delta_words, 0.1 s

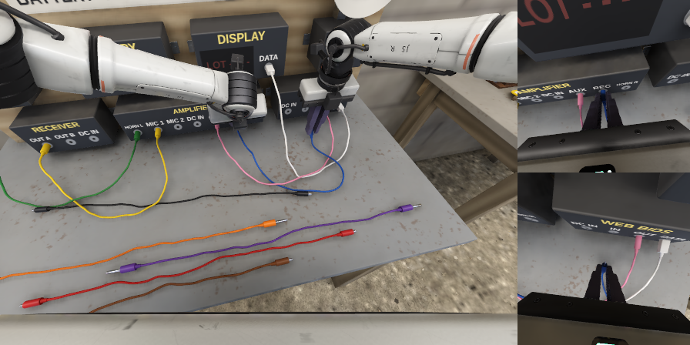R 160 433 482, -3 99 15, 98 0 21, 12. L -68 419 498, -13 77 63, 98 0 21, 11. Base. Head 0 54. Camera 480, 0 81 59, 100 0 0

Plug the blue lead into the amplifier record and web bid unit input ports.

R down 7 near 5 tipnear 4 tipright 1 close 11 L up 1 tipaway 0 close 10
